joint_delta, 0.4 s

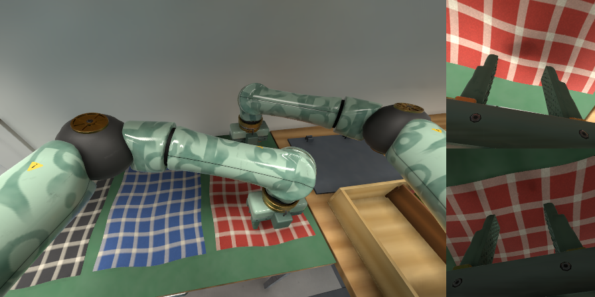R joints 91 29 -89 80 114 -102 84, 571 -163 42, -1 0 -100, -1 -100 0, 53. L joints 99 -17 -103 89 116 -93 133, 333 -153 47, 0 0 -100, -1 -100 0, 52. Torso joints 257. Base. Head -10 46. Camera 180 -14 492, 68 -12 -72, -17 -98 0

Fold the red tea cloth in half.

R476497498493466526492500 L470501478489465519489500
